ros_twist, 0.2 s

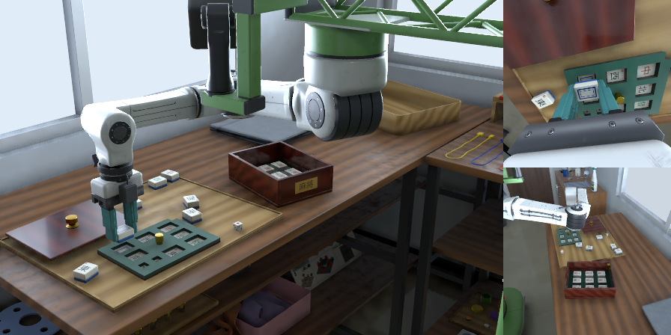R 722 211 59, 0 0 -100, -3 -100 0, 39. Base. Camera -253 926 675, 60 -70 -38, -76 -65 -1

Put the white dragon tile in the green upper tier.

twist: {linear: {x: 0.000, y: -0.001, z: -0.054}, angular: {x: 0.00, y: 0.00, z: 0.00}}
gripper: {position: 0.028}
cmd_vel: {linear: {x: 0.000, y: 0.000}, angular: {z: 0.00}}
